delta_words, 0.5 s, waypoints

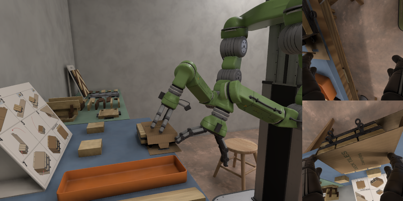R 21 261 784, -48 88 1, -13 -6 -99, 126, tips 18 -88 138, 18 89 138, -18 88 138, -18 -88 138. L 167 336 648, -47 88 -8, 88 46 -8, 126, tips 18 96 131, 18 -96 132, -18 -96 133, -18 95 133. Base. Camera 1125, -1 19 98, 100 4 0

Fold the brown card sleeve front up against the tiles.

R up 6 tipnear 4t500500500i500500501m500500501r500499500 L right 26 down 50 tipaway 5 ccw 10 tipleft 1 close 1t500500499i500499500m500499499r500501499 B500500500
